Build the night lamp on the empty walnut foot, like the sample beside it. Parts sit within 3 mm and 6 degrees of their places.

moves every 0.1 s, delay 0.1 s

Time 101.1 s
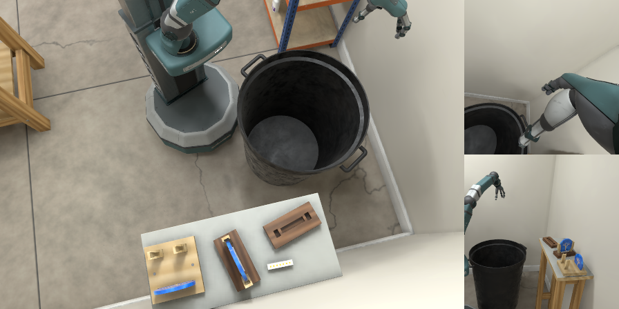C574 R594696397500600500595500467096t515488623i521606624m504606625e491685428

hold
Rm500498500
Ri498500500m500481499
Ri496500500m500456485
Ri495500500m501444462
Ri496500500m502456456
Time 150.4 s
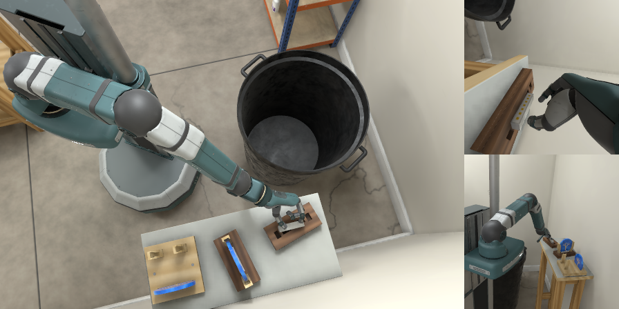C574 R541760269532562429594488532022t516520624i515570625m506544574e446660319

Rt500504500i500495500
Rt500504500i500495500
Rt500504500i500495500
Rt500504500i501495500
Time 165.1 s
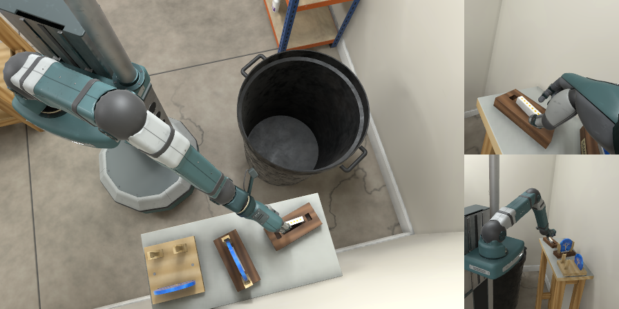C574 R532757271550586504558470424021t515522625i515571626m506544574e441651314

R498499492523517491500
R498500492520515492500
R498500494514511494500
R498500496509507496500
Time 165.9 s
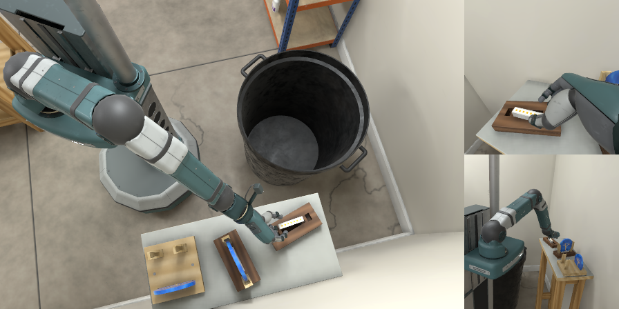C574 R532756267568571519527500404021t515522625i515571626m506544574e440652312

hold
R500500500
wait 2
R506506501500499501500
R512512502499498502500t501501500i500498500
R514514503499497502500t500504499i500496499m500500499
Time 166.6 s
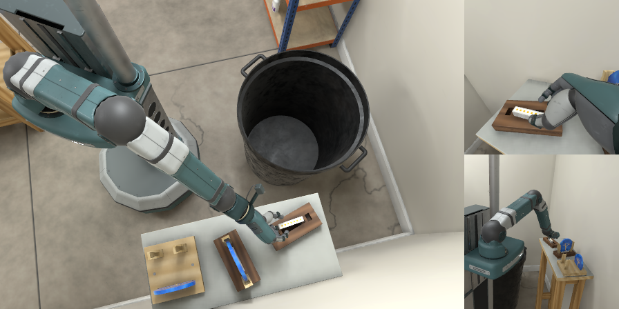C574 R534758267567572520528500404021t515522625i515571626m506544574e440653312

R513514503499497502500t500504500i500497500m500500501
R510512503i500497499m500500499
R508509503500499500500m500500498
R505506502i500499500m500500501
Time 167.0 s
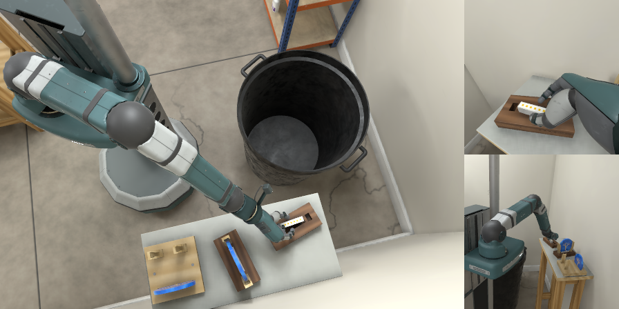C574 R539764268565573521531500405015t515526624i515568625m506544574e443660312

Rm500500501
hold
Rt500505500i500495500
Rt500506500
Ri500495500
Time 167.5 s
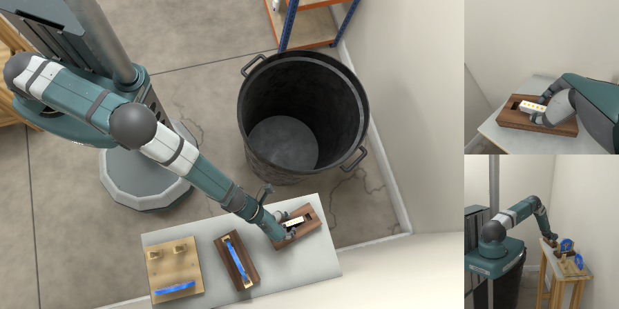C574 R540765269565573521532500405012t515528625i515566626m506544574e444662312

Rt500505500i500495500
Rt500505500i500495500
Rt500505500i500495500
Rt500502499i500497499
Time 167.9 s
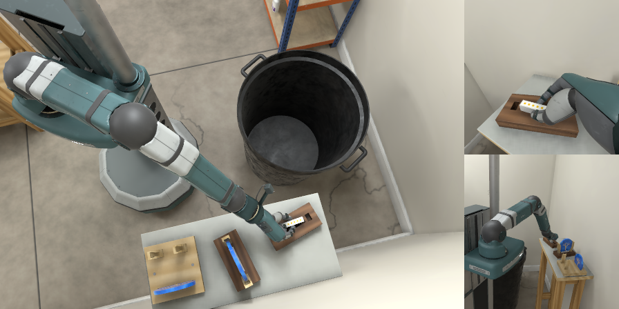C574 R540765269565573521532500405005t515532625i515561626m506544574e444662312

Rt500502499m500500498
R500499500m500500497
R500492500
R499484500m500500498
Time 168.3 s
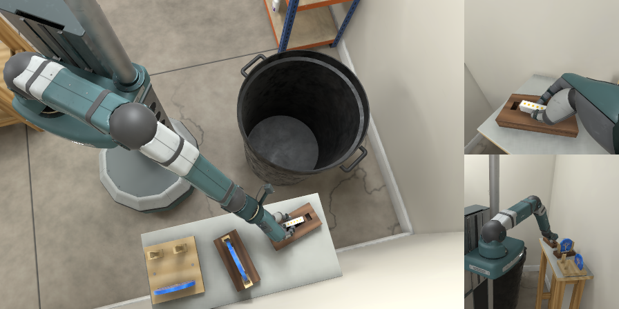C574 R540764269565573521532500405005t515532625i515560625m506544572e444661312

R499478500
R500475500
R500478500
R500484500
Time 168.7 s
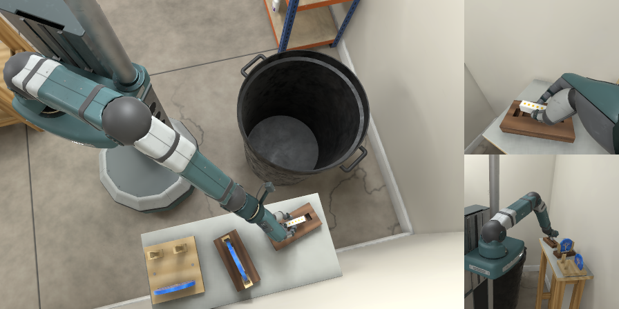C574 R540757268565573521532500405005t515532625i515560625m506544571e442656313

R500492500
hold
hold
B501500501
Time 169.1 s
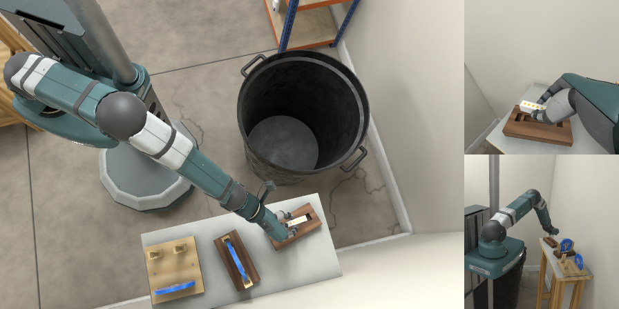C574 R540752268565573521532500405005t515532625i515560625m506544571e441653314

B509500505
B523500514
B538501523
R499500498 B549501529
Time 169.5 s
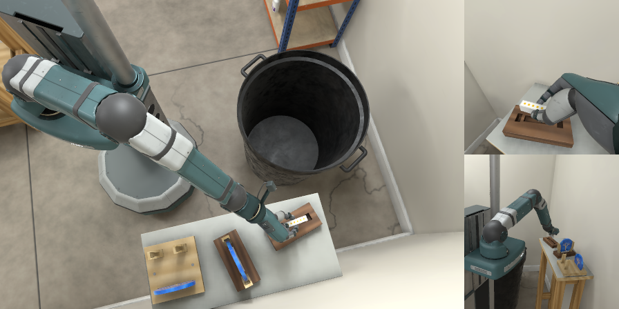C574 R540752268564573522533499406005t515532625i515560625m506544571e441653311

B554501531
B552501531
B544501527
B531501519
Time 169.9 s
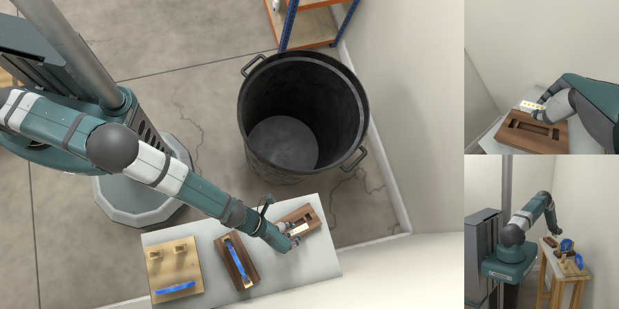C574 R541752261562573529542500409005t515532625i515560625m506544571e438653293

B515500509
R500499502
hold
hold
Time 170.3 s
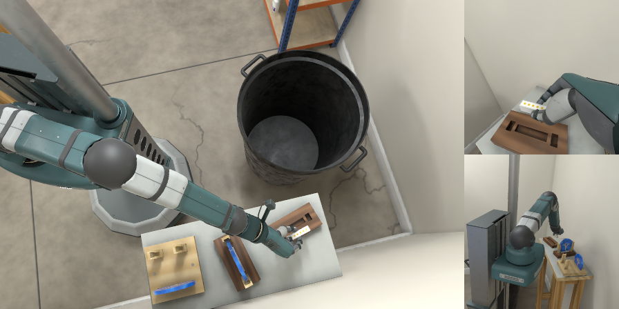C574 R542752260561573530545500411005t515532625i515560625m506544571e438653291

hold
hold
hold
R500504507500499500500
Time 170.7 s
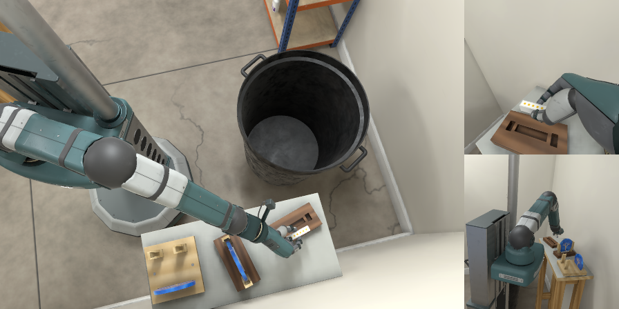C574 R542752260561573530545500410005t515532625i515560625m506544571e438652291

R501509513500498501500
R501515516501498501500
R501518515501498501500
R500518510
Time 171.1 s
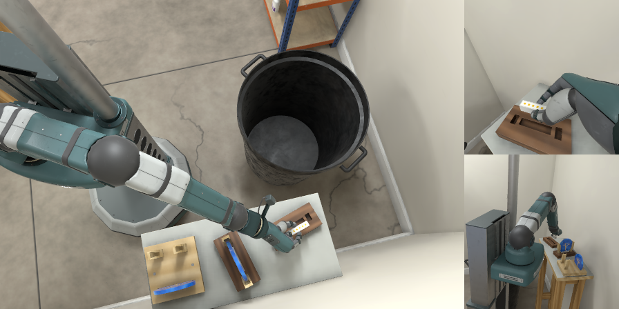C574 R542756264560574532546501411005t515532625i515560625m506544571e439654292

R500514504
R500508501
R500503500t501503499m500500499
hold
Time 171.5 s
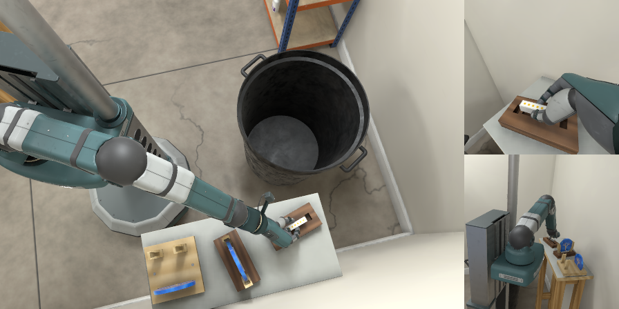C574 R542762267559574533547501412005t515532625i515560625m506544571e441659293

hold
hold
R500502500499500499500
R499505500
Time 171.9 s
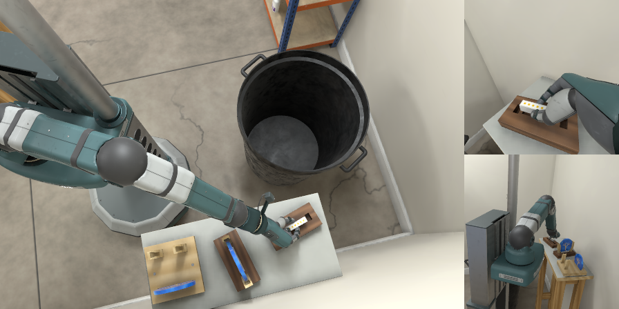C574 R542762267559574533547501412005t515533624i515561625m506544570e441659293

R499507499499500499500
R500507499
R500507500
R499507500
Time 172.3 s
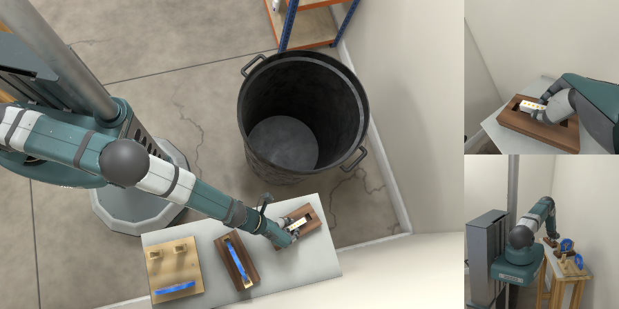C574 R542765266560573532548500412005t515533624i515561625m506544570e441661292

R499505500
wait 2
Rt499501500i500499500
Rt500499500i500499500
Rt500498500i500502500
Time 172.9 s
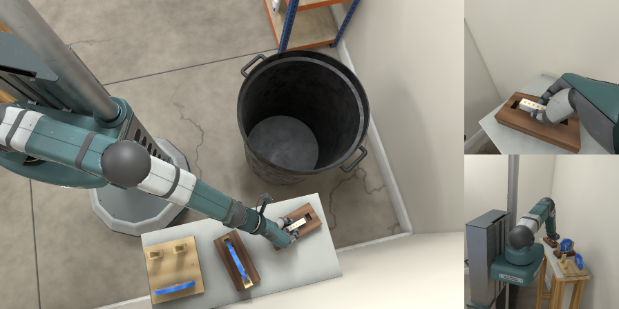C574 R542767266560573532548499412005t516533624i515561626m506544570e442663292

Rt500495500i500504500
Rt500491500i500509500m500500501
Rt499490500i499510500m500500502
Rt498491500i499510500
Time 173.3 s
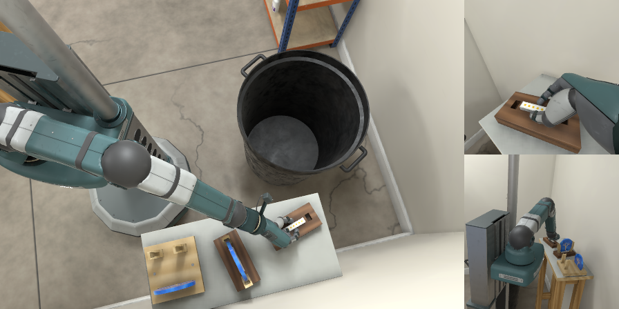C574 R542767266560573532548499412012t517528624i516565625m506544571e442663292

Rt498494500m500500502
R498498499t498496500i499505500m500500502
R494492497t499498500i500503500
R489486496500501500500t499499500i500502500
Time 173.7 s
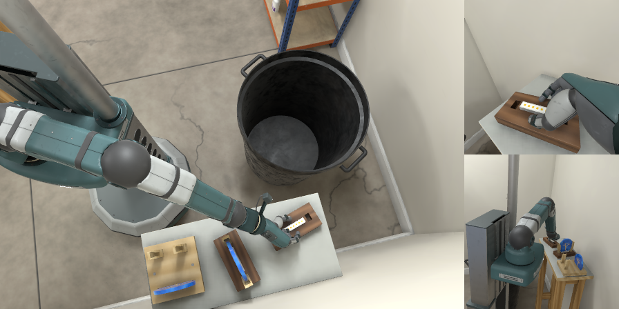C574 R542766266560573532548499412023t515521624i515573625m507544573e442662292

R483481497500501500500t500499500
R479481500500501500500t500498500i500501500
R478484505t500498500
R480488507
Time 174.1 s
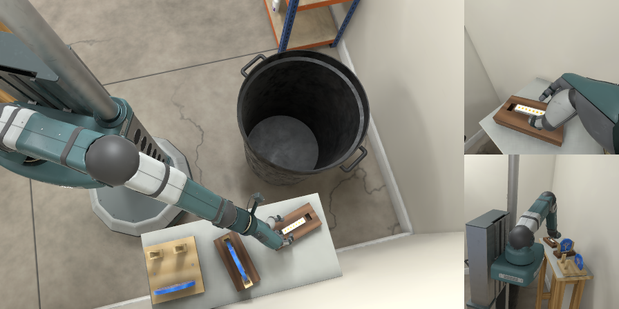C574 R534759265561573531546499411025t515520624i515575625m507544574e438653292

R485491506
R491495504
R496498503
hold
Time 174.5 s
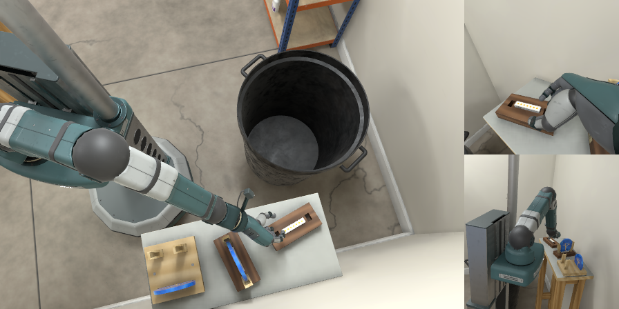C574 R528756267561573531546499411026t515519624i515575625m507544574e436646292

hold
R500500500
B496500496
B484500486
B470501474
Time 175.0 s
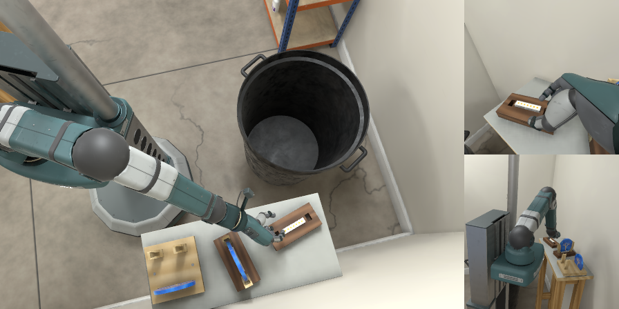C574 R528756267561573531546499411026t515519624i515575625m507544574e435646293

R500499502 B464501467
B470501473
B484500486
R500501498
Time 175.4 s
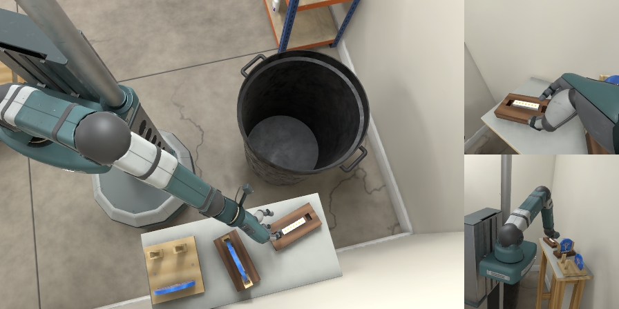C574 R526755268563573526539499408026t515519624i515575625m507544574e435646300

R500500499
hold
hold
hold
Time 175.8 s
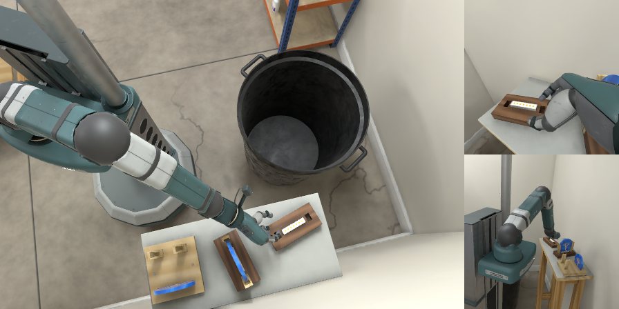C574 R526755267563573526538499408026t515519624i515575625m507544574e435646301

hold
hold
R496493499497497505500
R492485497494493510500
